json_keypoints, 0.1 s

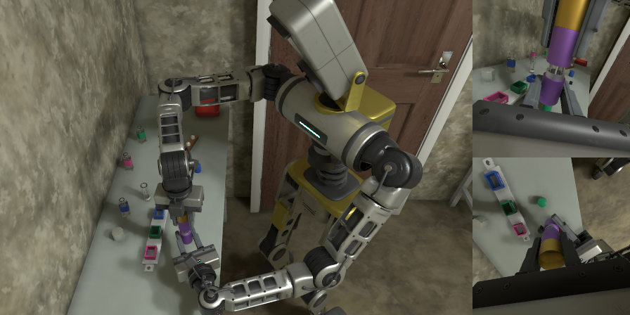R 472 -58 165, 0 0 -100, -75 66 0, 31. L 470 -65 99, -22 -98 0, -98 22 1, 30. Base. Camera 688 492 969, -41 -58 -71, -82 58 -1
{"right": {"points": [471.7, -58.2, 285.5, 491.2, -75.0, 165.5, 452.7, -41.5, 165.4]}, "left": {"points": [496.5, 52.6, 99.1, 445.5, -59.0, 99.1, 494.7, -70.1, 98.8]}, "base": [0.0, 0.0, 0.000]}

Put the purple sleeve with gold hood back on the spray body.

{"right": {"points": [471.6, -58.2, 282.5, 487.4, -71.7, 162.5, 456.4, -44.8, 162.4]}, "left": {"points": [496.7, 52.4, 99.1, 460.6, -62.4, 99.1, 480.1, -66.9, 99.0]}, "base": [-0.1, -0.1, 0.000]}
